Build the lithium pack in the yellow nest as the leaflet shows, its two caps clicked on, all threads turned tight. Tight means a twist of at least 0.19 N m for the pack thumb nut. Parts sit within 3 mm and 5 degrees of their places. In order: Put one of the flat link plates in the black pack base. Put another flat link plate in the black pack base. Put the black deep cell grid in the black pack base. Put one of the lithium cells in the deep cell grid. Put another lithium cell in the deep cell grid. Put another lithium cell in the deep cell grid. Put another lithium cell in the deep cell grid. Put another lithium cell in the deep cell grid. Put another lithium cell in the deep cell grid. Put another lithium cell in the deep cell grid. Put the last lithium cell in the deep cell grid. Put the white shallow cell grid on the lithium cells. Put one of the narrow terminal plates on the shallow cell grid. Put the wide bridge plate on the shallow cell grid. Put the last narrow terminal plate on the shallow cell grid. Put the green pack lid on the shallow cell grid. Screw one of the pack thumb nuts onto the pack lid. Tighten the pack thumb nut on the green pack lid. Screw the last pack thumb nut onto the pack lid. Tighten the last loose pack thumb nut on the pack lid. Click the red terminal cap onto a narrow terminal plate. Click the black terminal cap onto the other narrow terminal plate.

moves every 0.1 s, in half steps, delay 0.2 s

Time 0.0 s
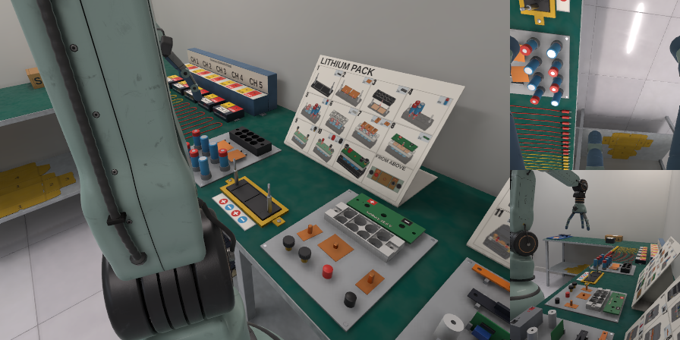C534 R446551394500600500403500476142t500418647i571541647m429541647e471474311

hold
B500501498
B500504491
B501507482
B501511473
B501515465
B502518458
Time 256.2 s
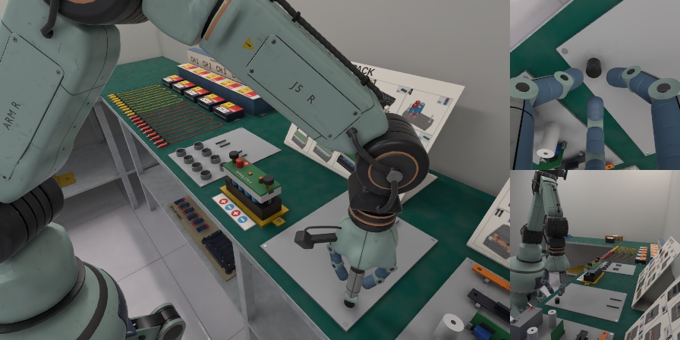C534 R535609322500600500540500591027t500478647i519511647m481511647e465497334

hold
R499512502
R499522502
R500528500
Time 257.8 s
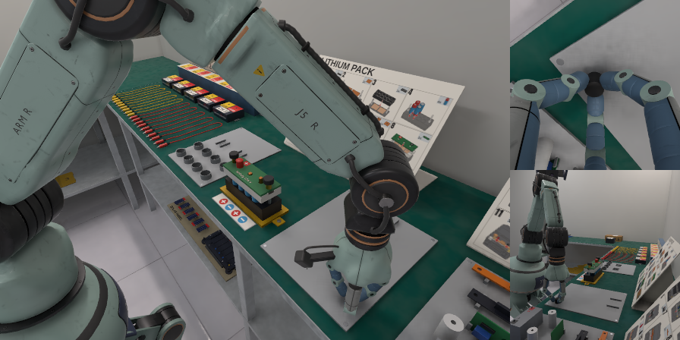C534 R535616322500600500540500592013t500485646i512507646m488508646e467500334

R498430499
R499408502
R495400511
R486406525
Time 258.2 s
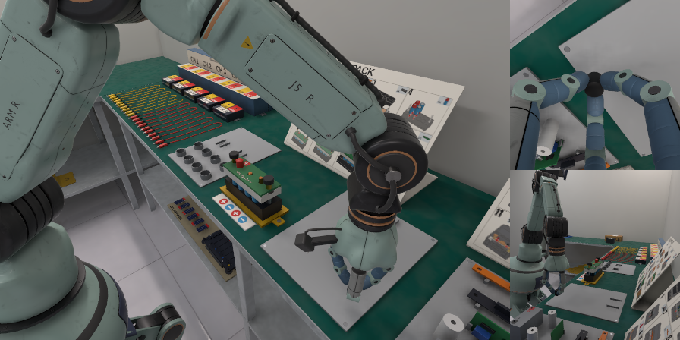C534 R535602322501600500540500592013t500485646i512507646m488507646e461494334

R472432551
R456462574
R450484587
R448494590
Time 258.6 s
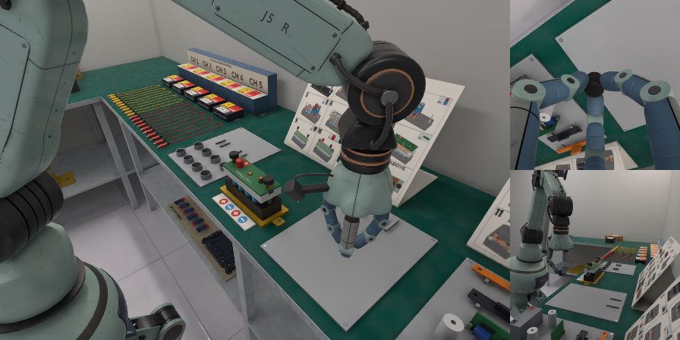C534 R529587332501600500540500592013t500485646i512507646m488507646e450487339

R449500589
R447500592
R448500590
R449500589i488493494m512492493
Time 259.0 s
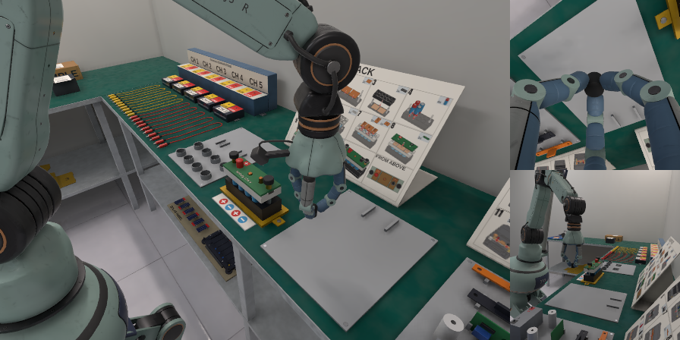C534 R517586352501600499540500592013t500485646i512507646m488507646e441483344

R449500589
R449500589
R450500587
R452502584
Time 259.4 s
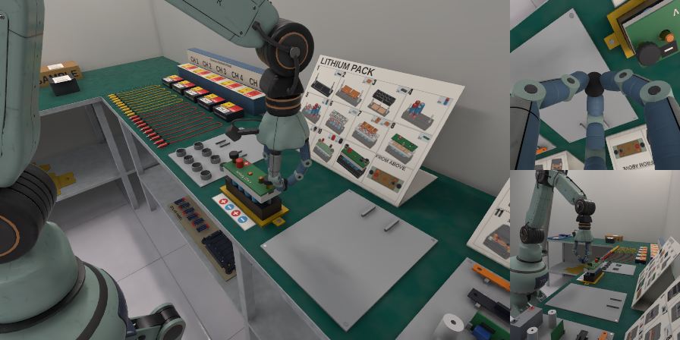C534 R506586372501600499540501592013t500485646i512507646m488507646e434481348

R463506564
R476510540
R490508519
Ri488492493m512491493
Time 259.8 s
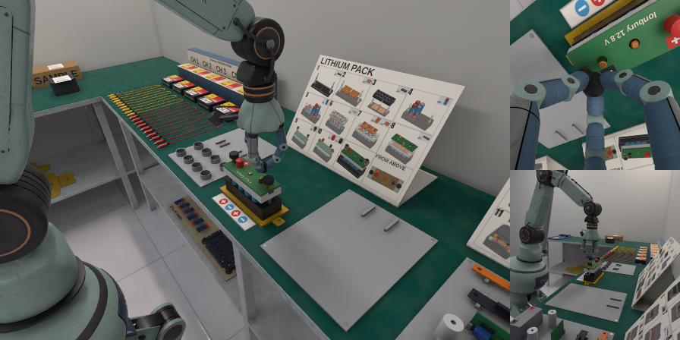C534 R498587386500600499540500592013t500485646i512507646m488507646e432480350

hold
hold
R500514500
R500528500
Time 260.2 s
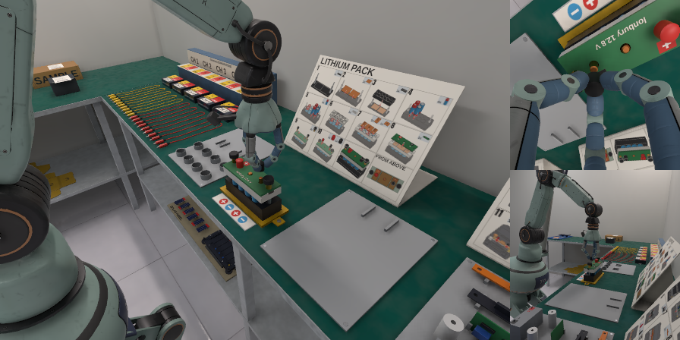C534 R498587387500600500540500592013t500485646i512507646m488507646e432481350

R500530500
R502524501501500498500
R500520500
R500518500
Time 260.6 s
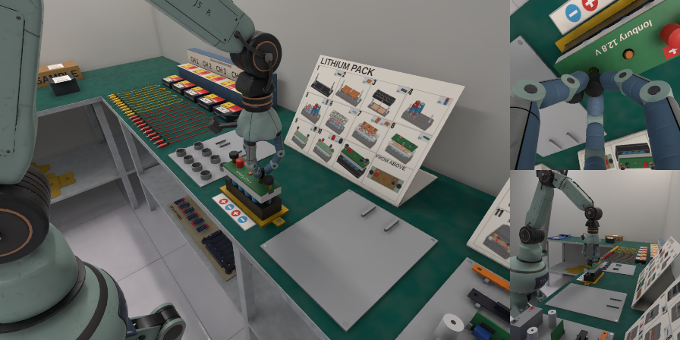C534 R498594387501600500540500592013t500485646i512507646m488507646e435482352

R500512500
hold
hold
hold
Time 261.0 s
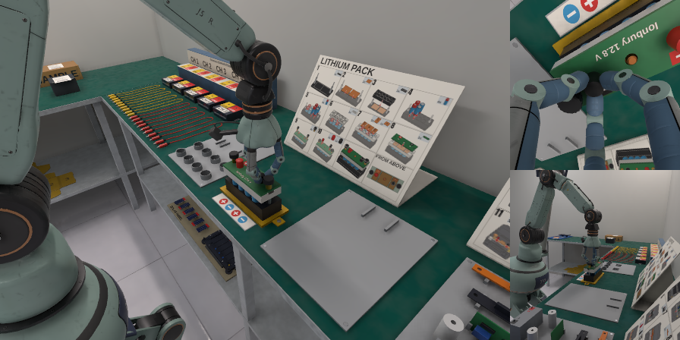C534 R498596387501600500540500592013t500485646i512507646m488507646e436482352

R500504500t500518490i480487486m521487486
R500510500t500527483i469481474m531481474
R500514500t500529481i468481472m532480471
R500516500
R500520500m531480473
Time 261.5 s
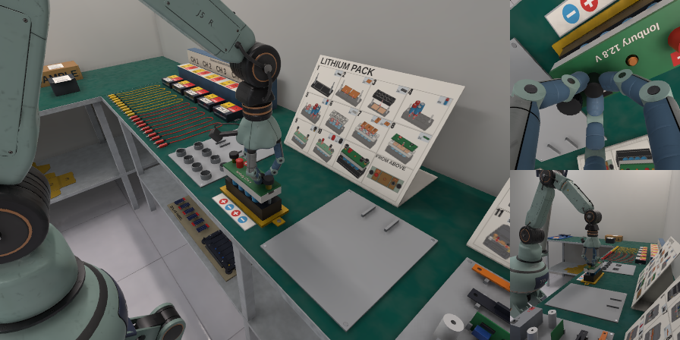C534 R498597387501600500540499592011t500485646i511506645m489507645e436483353

R500526500t500528482
R500528500i468482472m532481472
R500532500
hold
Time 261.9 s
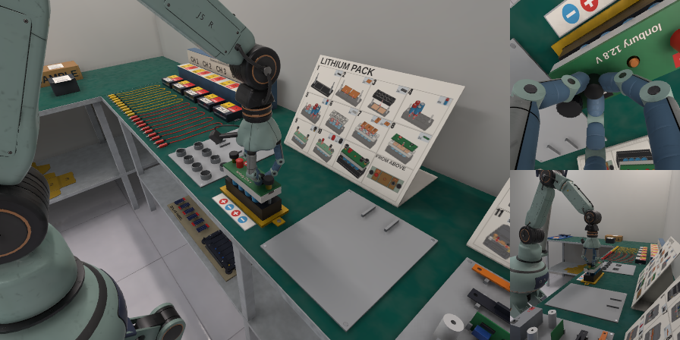C534 R498597387501600501540499592010t500486645i511506644m490507645e437483353

hold
R502518501t500525484i471482476m528480476
R502510501t500520489i477485484m522484484
R500504500t500514493i484489490m515488490
R500498500t500511495i488492493m511491493
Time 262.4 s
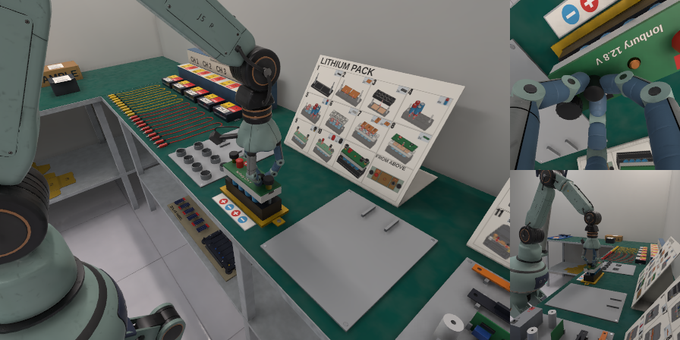C534 R498598387501600500540499592010t500485645i510507644m491508644e437483353

R500494500t500509496i490493495m509492495
R500490500t500508497i492495496m507494496
Rt500507498i493496497m506495497
Rt500506498i494496497m505495497
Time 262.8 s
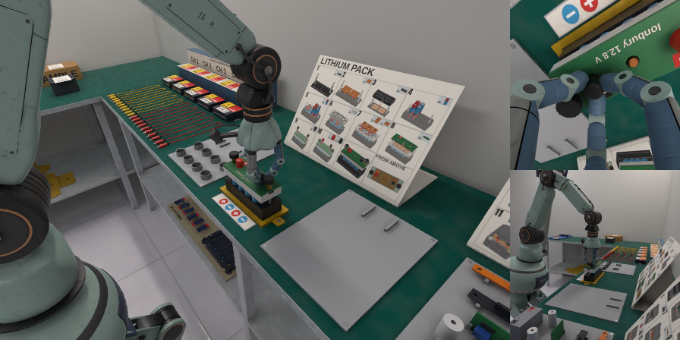C534 R498597387501600500540500592012t500484646i511507646m490508646e436483353

Rt500505497i495496497m505496497
R500494500t500505497i495497497m504496497
Rt500504498i496497498
Rm503497498
Ri496498498
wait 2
Rt500502499i498499499m502498499
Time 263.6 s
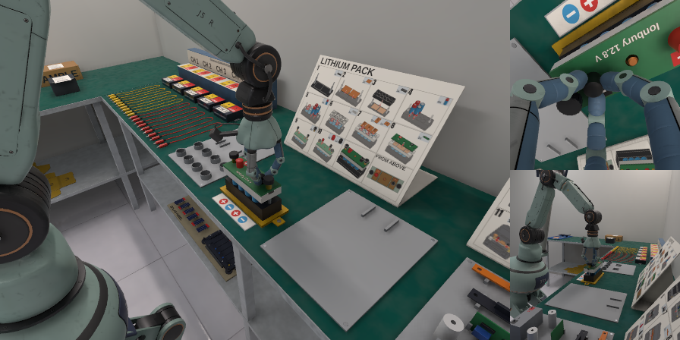C534 R498596387501600500540499592015t500483647i512508647m489509647e436482352

Rt500499500i500499500m501500500
Rt500498500i502501500m498501500
Rt500497500i503502500m497502500
hold
Rt500499500i502501500m497501500
Ri502501500m498500500
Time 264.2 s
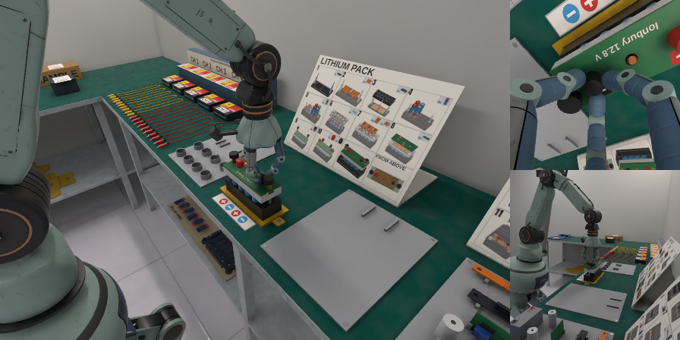C534 R498596387501600500540499592021t500480647i515509647m486511647e436482352

Rt500501500m498499500
Ri501500500
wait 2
R500490500
R500480500
R501476498
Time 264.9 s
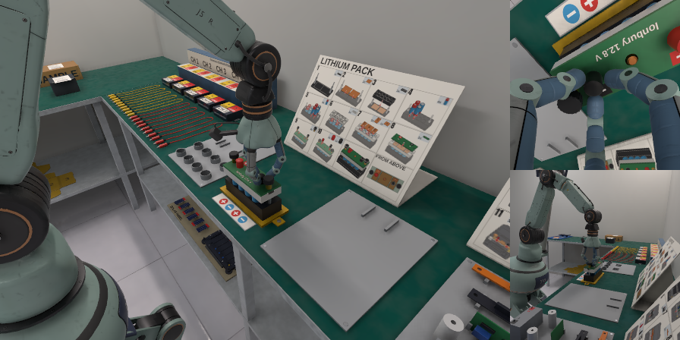C534 R498596387501600500540500592022t500481647i516510647m484510647e436482352

R501480498
R500490500
R500496500
hold
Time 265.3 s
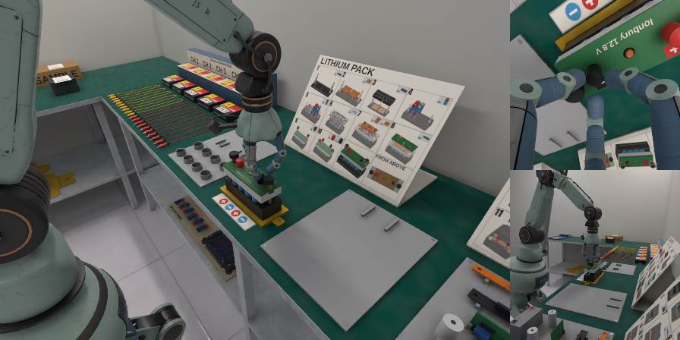C534 R498591387501600500540499592022t500481647i516510647m484510647e434481351

hold
Rt500506500i496497500m504497500
hold
Rt500506500i496497500m505497500
Rt500506500i495497500m505497500
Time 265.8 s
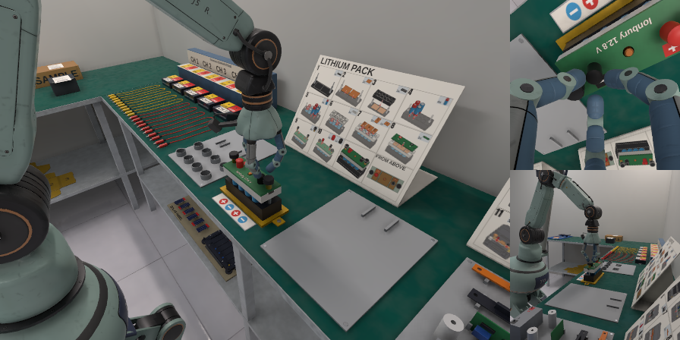C534 R498591387501600500540499592018t500484647i515509647m485509647e434481351

Rt500506500i495498500m505497500
Rt500506500i495497500m505497500
Rt500506500i495497500m505497500
Ri495497500m505497500
